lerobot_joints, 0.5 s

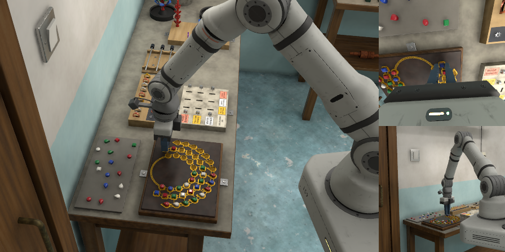R joints 35 45 104 0 31 -19, 497 -302 49, 0 0 -100, -27 -96 0, 15. Torso joints 562. Base. Camera 597 565 995, -14 -70 -70, -99 16 3
{"j1.pos": 34.6, "j2.pos": 44.6, "j3.pos": 104.3, "j4.pos": -0.3, "j5.pos": 31.1, "j6.pos": -18.8, "grip.pos": 14, "t1.pos": 561.8, "forward.pos": 0.0, "left.pos": 0.0, "turn_left.pos": 0.0}

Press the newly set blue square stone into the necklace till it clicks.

{"j1.pos": 34.6, "j2.pos": 44.5, "j3.pos": 104.3, "j4.pos": -0.3, "j5.pos": 31.1, "j6.pos": -18.8, "grip.pos": 0, "t1.pos": 561.8, "forward.pos": 0.1, "left.pos": 0.0, "turn_left.pos": 0.0}
